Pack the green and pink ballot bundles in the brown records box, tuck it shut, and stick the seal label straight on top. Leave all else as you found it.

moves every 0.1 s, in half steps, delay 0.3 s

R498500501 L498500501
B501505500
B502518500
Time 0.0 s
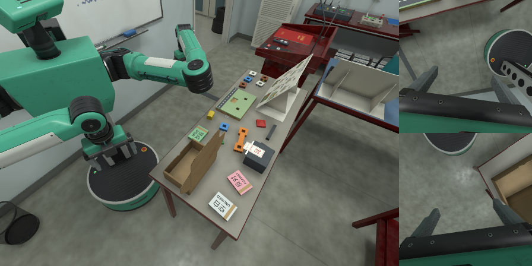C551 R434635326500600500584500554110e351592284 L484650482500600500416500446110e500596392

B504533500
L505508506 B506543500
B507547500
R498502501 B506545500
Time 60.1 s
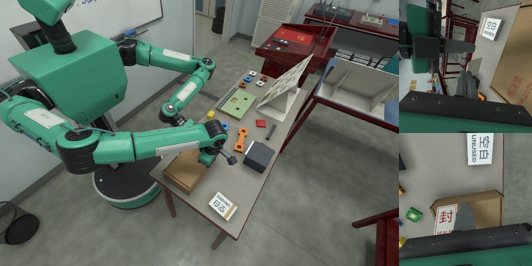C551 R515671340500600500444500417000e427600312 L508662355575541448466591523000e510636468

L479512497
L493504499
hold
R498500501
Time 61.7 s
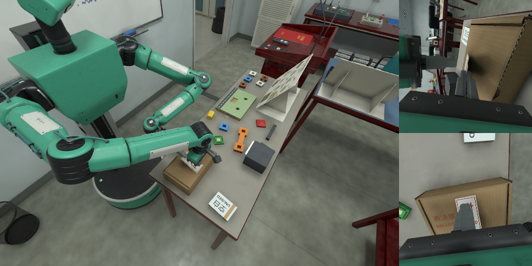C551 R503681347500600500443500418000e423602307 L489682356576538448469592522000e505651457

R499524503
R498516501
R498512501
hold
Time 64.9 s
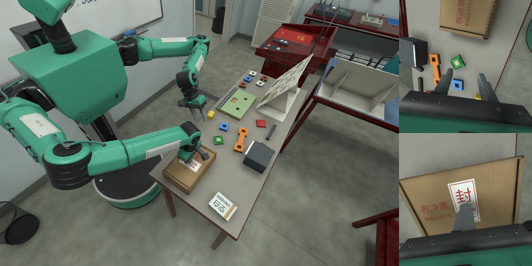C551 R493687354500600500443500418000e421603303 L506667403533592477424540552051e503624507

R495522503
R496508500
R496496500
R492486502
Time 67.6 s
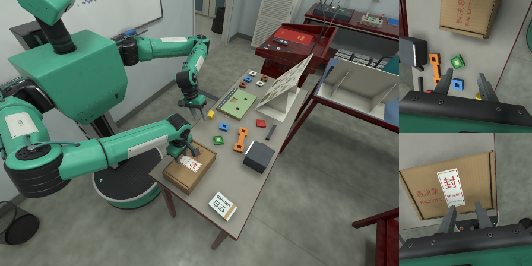C551 R484672348500600500443500418049e413594296 L506667403533591477424540552051e503624507

R493476461
R495488480
hold
hold
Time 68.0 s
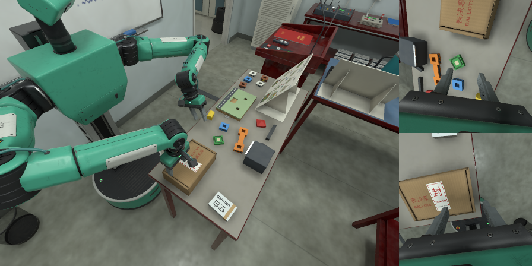C551 R482663333500600501443501418070e403589288 L506667403533591477424540552051e503624507

hold
hold
hold
hold
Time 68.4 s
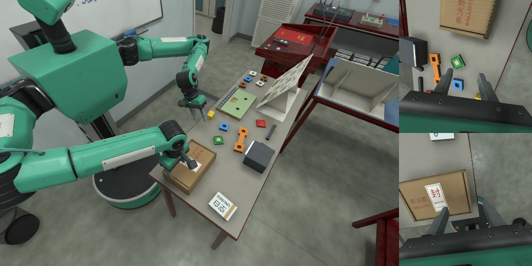C551 R481662332500600500443500418070e401588287 L506667403533592477424540552051e503624507

hold
hold
hold
hold
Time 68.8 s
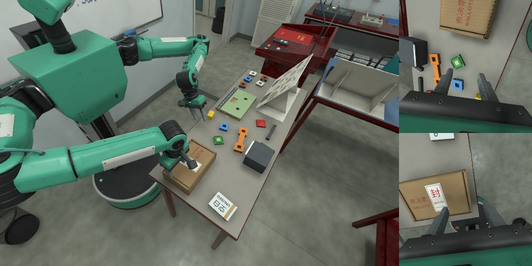C551 R481662332500600500443500418070e401588288 L506667403533591477424540552051e503624507

done
